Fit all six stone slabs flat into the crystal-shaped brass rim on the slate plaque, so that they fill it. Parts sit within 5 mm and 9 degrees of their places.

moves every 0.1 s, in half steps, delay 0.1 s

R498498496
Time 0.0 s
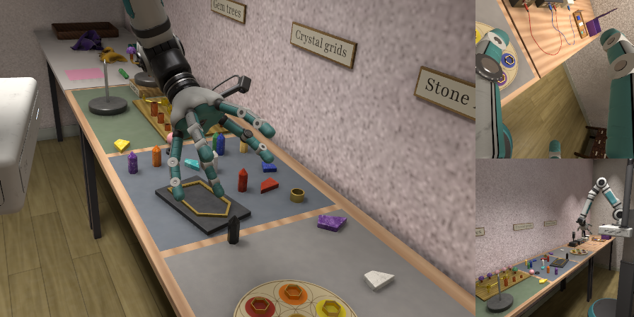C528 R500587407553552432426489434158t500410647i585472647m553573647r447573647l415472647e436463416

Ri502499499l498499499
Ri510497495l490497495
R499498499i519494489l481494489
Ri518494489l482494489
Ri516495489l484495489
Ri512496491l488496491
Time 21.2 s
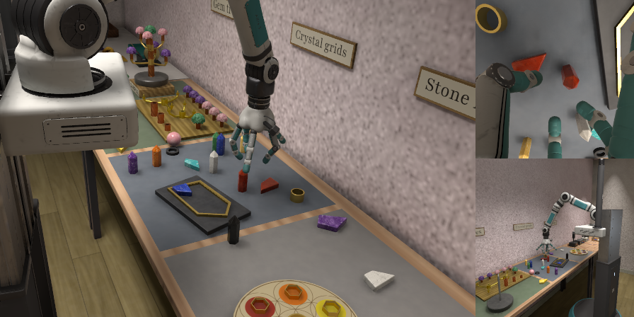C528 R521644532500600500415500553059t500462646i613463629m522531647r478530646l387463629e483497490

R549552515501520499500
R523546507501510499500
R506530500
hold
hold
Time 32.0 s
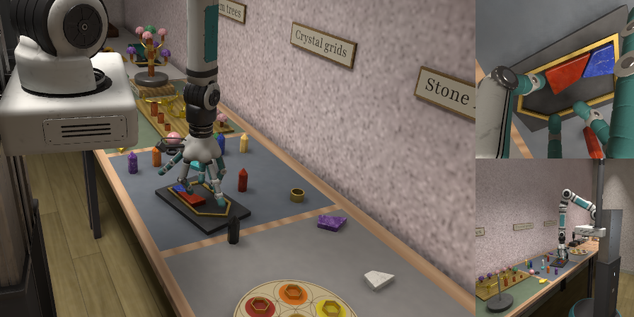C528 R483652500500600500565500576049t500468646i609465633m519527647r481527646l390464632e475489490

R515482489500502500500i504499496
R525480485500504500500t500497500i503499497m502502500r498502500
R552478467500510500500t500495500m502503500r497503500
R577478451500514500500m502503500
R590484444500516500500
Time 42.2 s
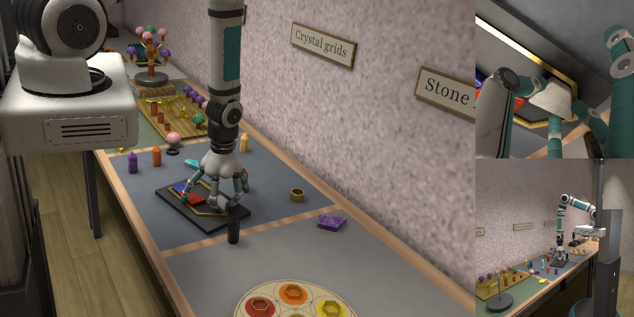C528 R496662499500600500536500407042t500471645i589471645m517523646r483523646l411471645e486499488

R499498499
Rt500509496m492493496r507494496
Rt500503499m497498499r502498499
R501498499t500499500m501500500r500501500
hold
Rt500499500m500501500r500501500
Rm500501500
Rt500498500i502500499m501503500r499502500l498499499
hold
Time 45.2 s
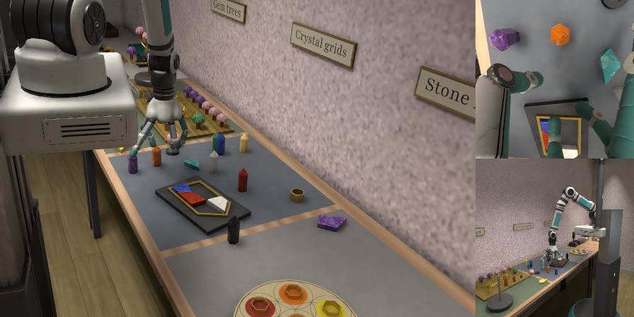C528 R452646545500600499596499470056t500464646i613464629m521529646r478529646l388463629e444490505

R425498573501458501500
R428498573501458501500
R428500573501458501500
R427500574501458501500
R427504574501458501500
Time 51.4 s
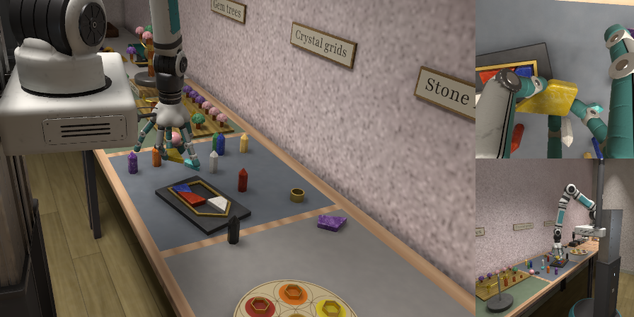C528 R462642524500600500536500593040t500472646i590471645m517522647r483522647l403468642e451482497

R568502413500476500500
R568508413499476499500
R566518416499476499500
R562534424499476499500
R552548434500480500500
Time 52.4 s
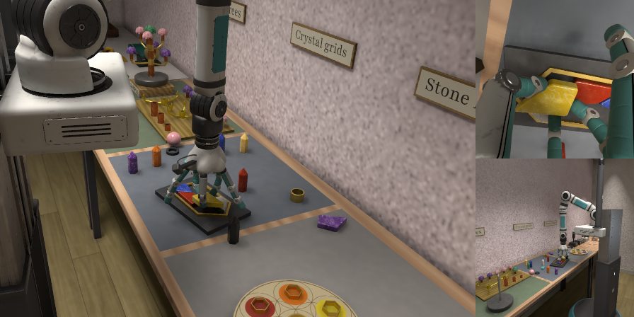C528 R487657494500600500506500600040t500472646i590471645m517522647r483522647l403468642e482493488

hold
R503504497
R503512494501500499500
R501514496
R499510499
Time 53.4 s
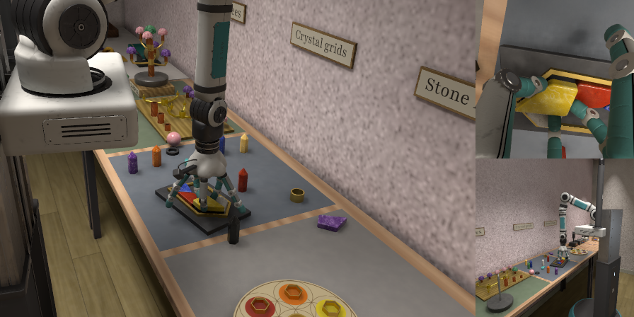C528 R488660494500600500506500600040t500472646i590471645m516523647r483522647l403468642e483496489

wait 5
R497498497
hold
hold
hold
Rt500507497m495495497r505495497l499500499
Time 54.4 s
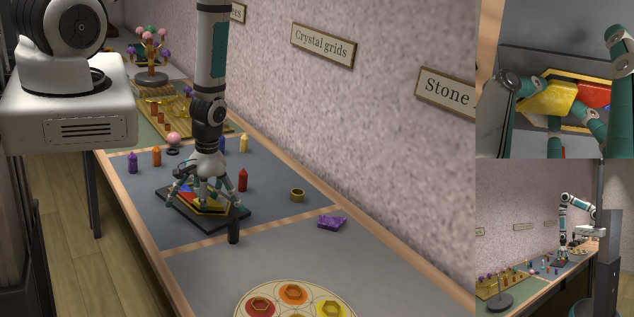C528 R487660494500600500506500600040t500472646i590471645m516523646r483522647l403468642e483496489

Rt500499500m500499500r500499500l499500500
Rm500501500r500501500
Rm500501500r500501500
Rt500500499m500501500r499501500
Rt500499500i502500499m501502500r499502500
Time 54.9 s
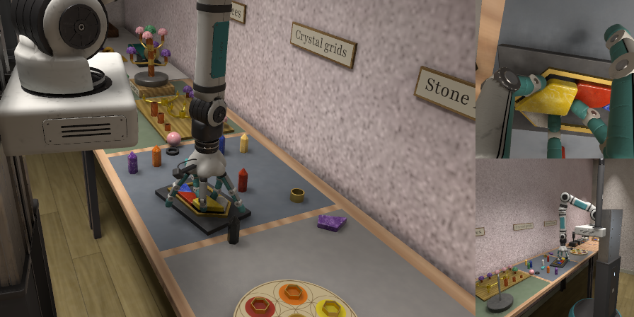C528 R487660494500600500506500600043t500469646i590471645m517524647r482523647l403468642e483496489

Rt500498500m502503500r498503500
Ri509497495l494498496
Ri513496492l490497492
Ri513496492
Ri510496493
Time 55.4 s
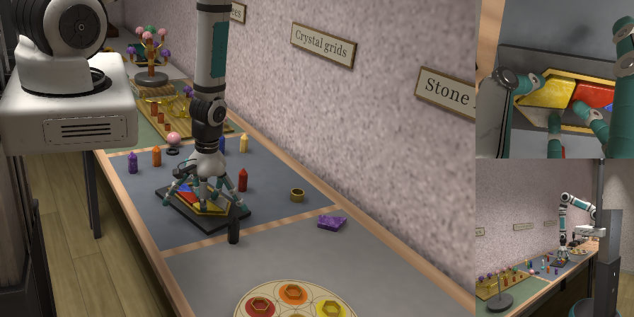C528 R487660494500600500506500600049t500468646i599468640m519527647r480526647l396466637e483496489

R500496497
R500494497
R499490499i504499497l493498494
R499482499i505499496
R499470499i504499496l495498496
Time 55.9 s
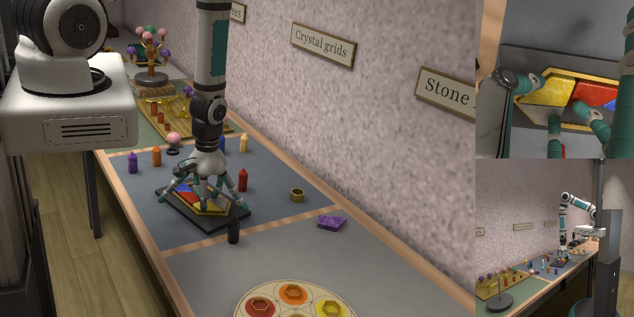C528 R487658494500600500506500600049t500467646i609464633m519527647r480526647l395466636e482495489

R498466496i503499497
R500466497l496499497
R499474499i504499496l496499496
hold
Rl496499496
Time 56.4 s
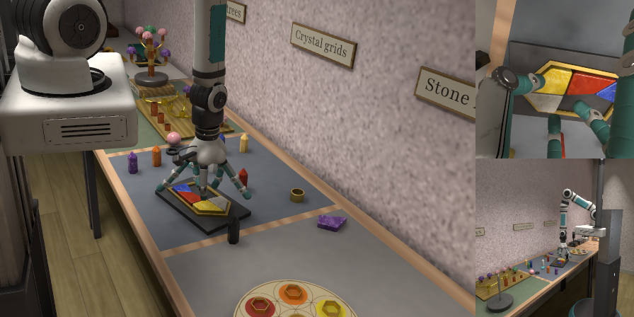C528 R487651494500600500506500600049t500467646i610464632m519527647r480526647l391465633e479487485

Rl498499498
R500498497
R506492497t500496501m502502500r499503500
R514484497500496500500t500493501m504505500r497506500l496499496
R537482496500488500500t500490500m506508500r495508500
R568490494500478500500
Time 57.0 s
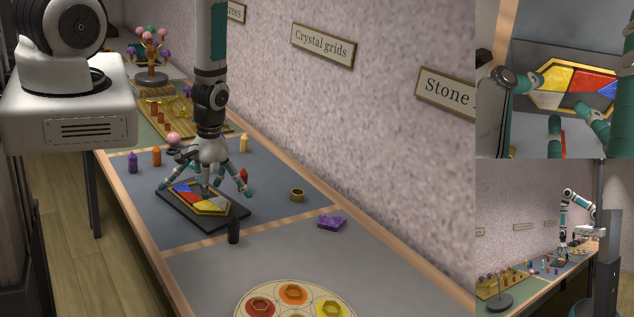C528 R489650494500600500505500600055t500464647i610464632m521528647r479529647l392465633e479486484

R592498492500472500500
R600500491500470500500l494498494
R601498490500470500500
R600496491500470500500l496499496
R600498491500470500500l496499496
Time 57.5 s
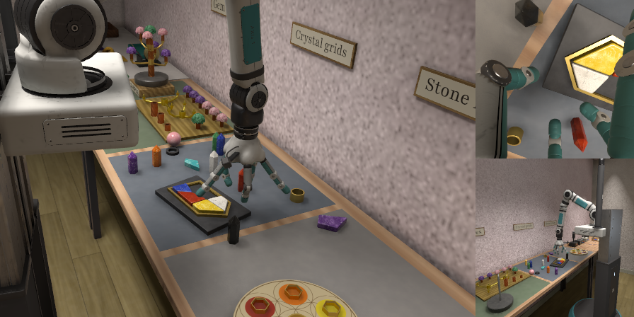C528 R513649493500600500480500598070t500457647i610464632m525535647r475535647l390465632e489488475

R602500493500470497500
R602498493500470497500l496498496
R600498491500470500500
R600502491500470500500
R602504493501470499500
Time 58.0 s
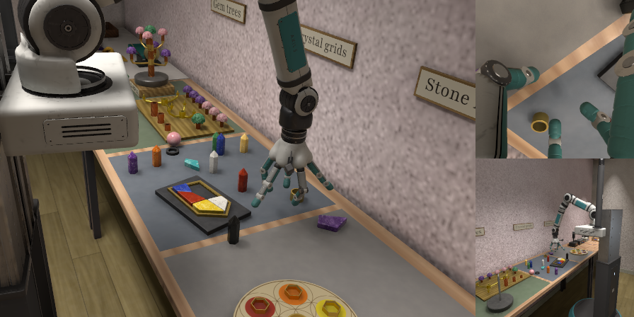C528 R541649491499600500452500588070t500457647i610464632m525535647r475535647l389464631e499496468

R599510493500470497500
R594518492499472499500
R572526493500478500500
R541532494501488499500
R515526498500494497500
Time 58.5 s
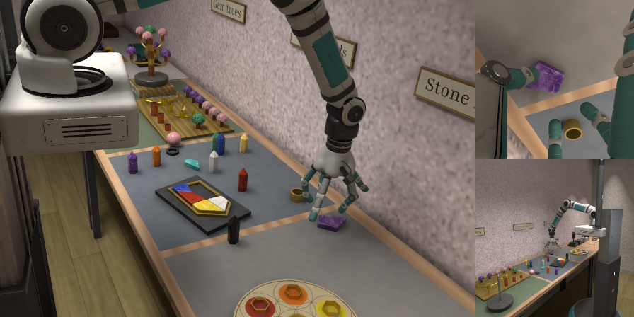C528 R567653490499600500431499572070t500457647i610464632m525535647r475535647l389464631e508512465

hold
R499500499501500499500
hold
hold
R500510497
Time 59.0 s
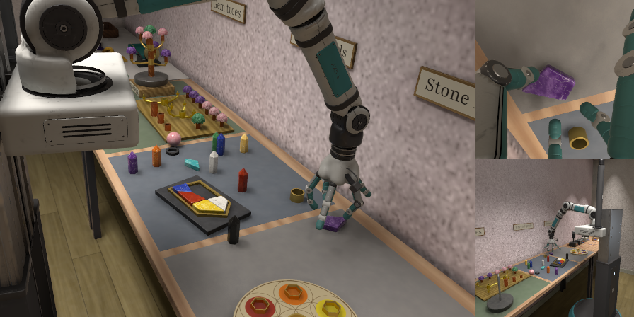C528 R569657489500600500429500570070t500457647i610464632m525535647r475535647l389464631e509515465

R500522497
R500534497
R499536499t500502500i503499497m499498500r501499500
R497532497t500503499i502499498m498497499r502497499l499500499
R497522497t500506498i500500499m496495498r504494498l501500501
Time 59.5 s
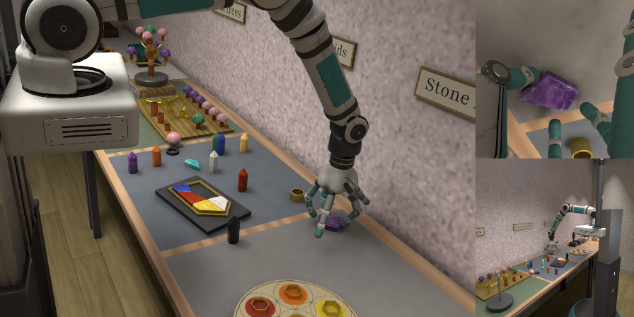C528 R570664489500600500429500570069t500457647i610464632m525535647r475535647l389464631e510522465

R497512497t500501500i504499497m499500500r500499500l498499498
Rt500499501l497499497
Ri503499498m502502501l498500498
R500498497t500500501i502499498m500499500r501499500l499500499
Rt500505500m497495500r503495500
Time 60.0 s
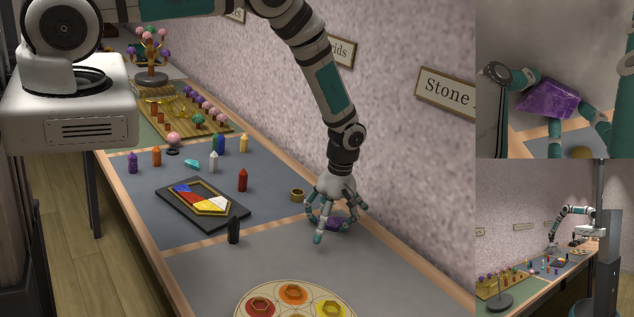C528 R569667489500600500429500570065t500459646i612464630m524533647r476532647l388463630e511524465

Rt500508500m495493500r505493500
Rt500510500m494492500r503496500
Rt500501500m500501500r503496500
Rt500504498m498497498r503497498
Rt500510495i497501502m495491496r506492496l501500501
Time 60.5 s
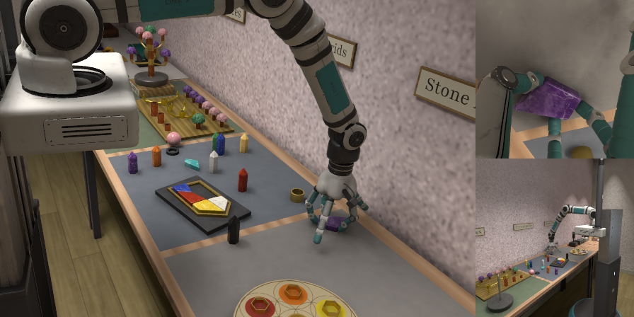C528 R570667489500600500429500570055t500465648i613463629m521530648r479528647l389464631e511524465

Rt500516493i494502505m491487494r508489494l504501503
Ri494502505r508489495l506502505
Rt500515494i494502505l507502505
Ri494502505l506502505
Ri494502505l506502504
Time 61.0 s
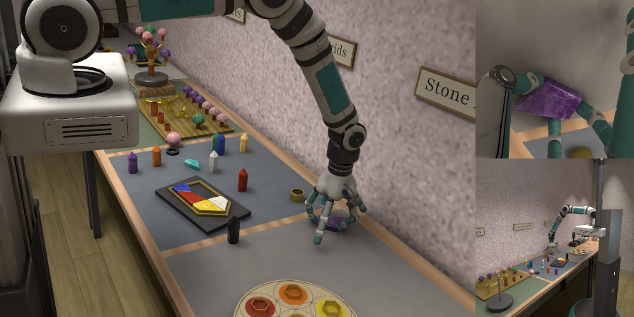C528 R569667489500600500429500570053t500465646i606465635m521529646r480527646l395466636e511525465

Ri494502504l506502504
Ri494502504
Ri495502503l505502503
R499496499i494502503l505502503
hold
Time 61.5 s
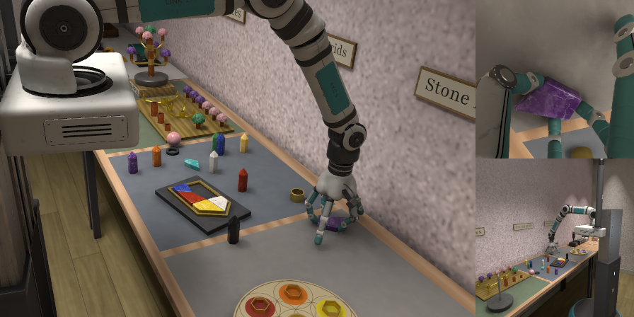C528 R570667489500600500429500570053t500466646i598468641m521529646r480527646l403468641e511524465

Ri495501503l504501502
Ri495501502m491487495
hold
Rl502501501
R497486497
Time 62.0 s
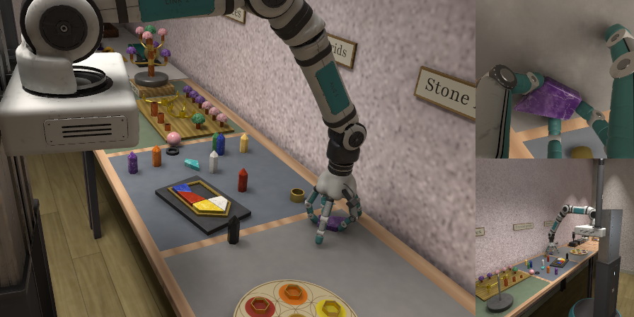C528 R569667489500600500429500570053t500465646i589471645m521529646r480527646l408470644e511524465

R496468499500502500500
R479452505500506500500
R448442515500512500500r508490495l502500501
R423448522500518500500
R408464527500522500500
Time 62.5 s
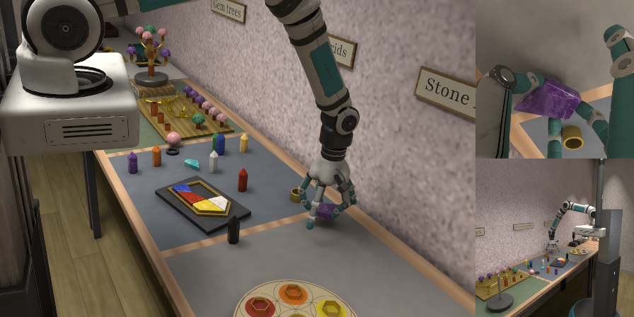C528 R562657492500600500434500575053t500465646i589471645m521529647r480527646l410471645e508514466

R401480528501524501500
R401488528501526501500
R399494527500526500500
R398496529500524500500
R398498529501524501500
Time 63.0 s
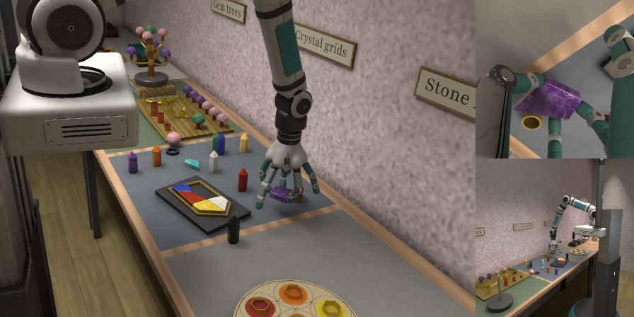C528 R535653500501600500454500589053t500465646i589471645m521529647r480527646l411471645e498500474

R398498529501524501500
R398498529499526501500
R399496530499526501500
R399498530501524501500
R399498527501524501500
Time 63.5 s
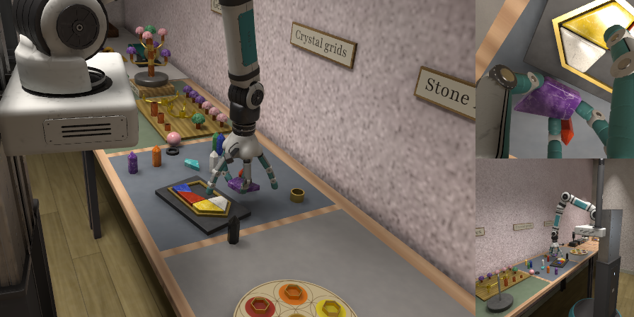C528 R507653509500600500476500597053t500465646i589471645m521529647r480527646l411471646e485494485

R399500527500524500500
R404500528500524500500
R419506523501520501500
R447512514501514501500
R473512505501508501500
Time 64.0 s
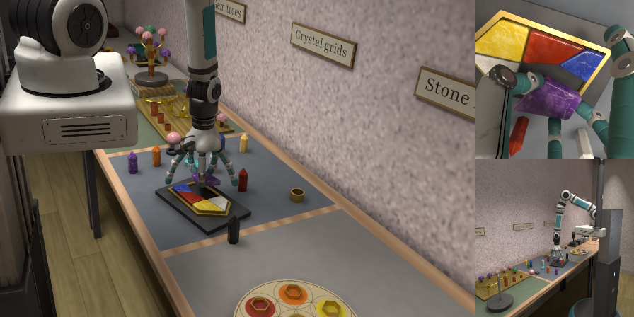C528 R482655517500600500496500600053t500465646i589471645m521529647r480527646l411471646e471493496

R492506500
R499500499
hold
hold
R500504497
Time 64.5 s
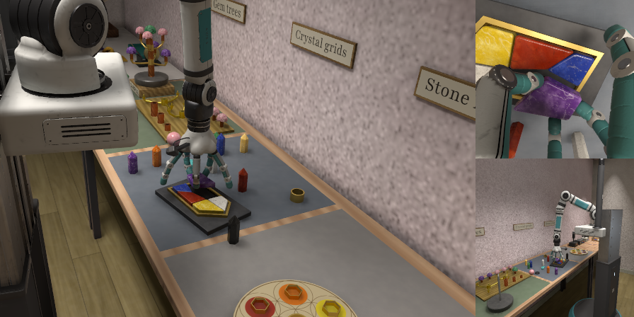C528 R480657517500600500499500600053t500465646i589471645m521529647r480527646l411471646e469494498

R503510497
R503514497499500501500
R501512496
R498506496
R497500497
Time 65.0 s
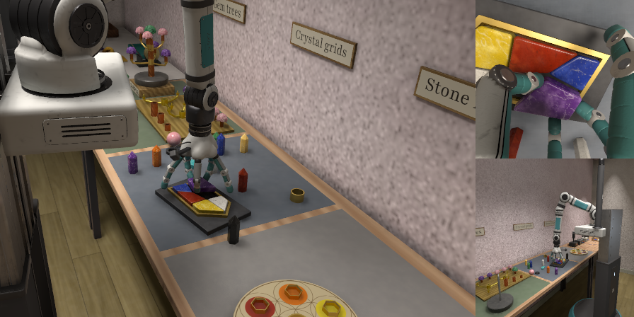C528 R481660517499600499499501600053t500465646i589471645m521529647r480527646l411471646e470497499

R494498497
hold
Rr509491496
hold
hold
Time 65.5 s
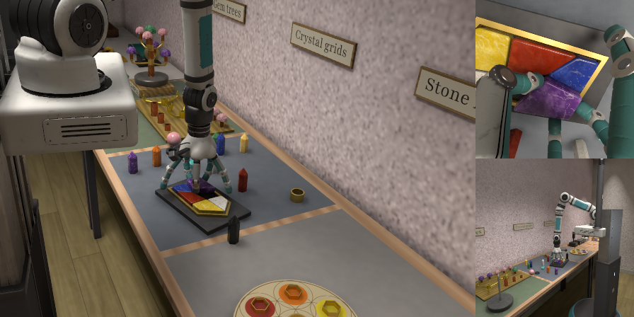C528 R480660517499600500499500600053t500466646i589471645m521529647r481527646l411471646e470498500

Rt500508497m495493497r504495498
Rt500499500m499500500r499500500
Rm500501500
Rr500501500
Rt500500499m501501500r500501500
Rt500499500i502500499r499502500l498500499
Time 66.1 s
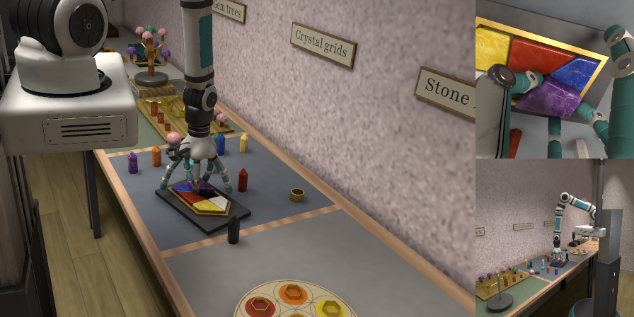C528 R480660517499600500499500600056t500464646i589471645m522530647r479528647l411471646e470497500

Rt500496500i511497494m502502500r497504500l488496493
Ri513496492l487496492
Ri517495490l486495491
Ri513496491l488496491
Ri510497492r499501500l489497492
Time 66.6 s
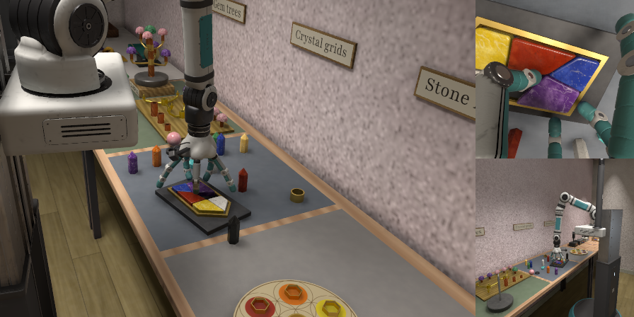C528 R480660517499600500499500600063t500460646i602467638m523532647r477532647l399467638e470497500

R499496499l492498494
R499492499
R497488497i504499497
R498482496l499500499
R500472497l498499498
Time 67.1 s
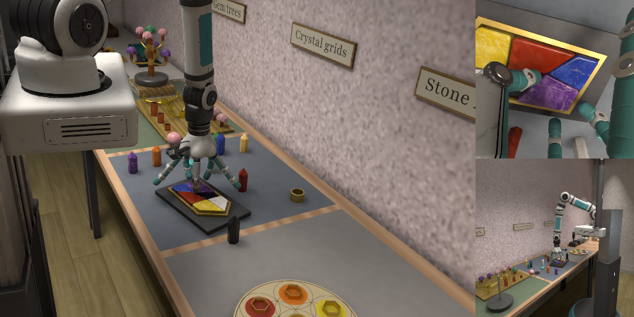C528 R480659517499600500499500600064t500460646i608465634m524532647r476533647l389464631e470496499

R500466497i503499497
R499466499
R497474497l499500499
hold
R500496497
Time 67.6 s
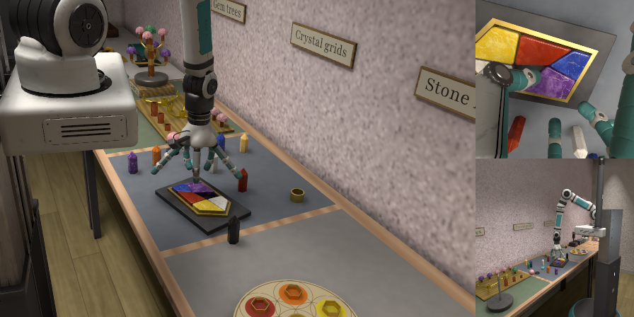C528 R480651517499600500499500600064t500460646i612464629m524532647r476533647l387463629e468490496

hold
Rl498499498
R497488500t500502501m497497500r502497500l498499498
R497472503500502500500t500506501m496495500r503496500
R495466526500514500500t500504500r503496500
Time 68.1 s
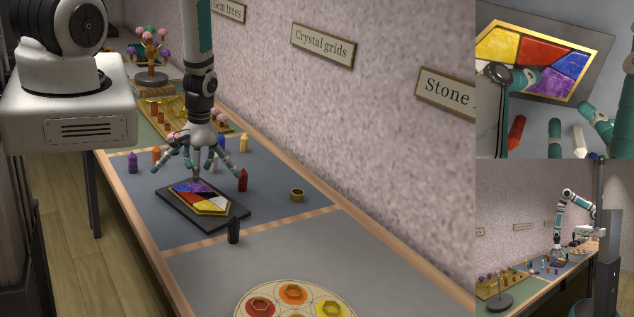C528 R480650517499600500499500600063t500460646i613464629m523532647r477532647l388464630e467489495

R490474564501530499500t500506500m497495500r503496500
R486486590501540499500t500505500m498497500r503496500
R483494598500546500500t500503499m498498499r501498499l501500500
R485498600500548500500t500508497i496501503m495494497r504494497l502501502
R485504600500546500500t500501500i500499500m499499500r500499500l500500499
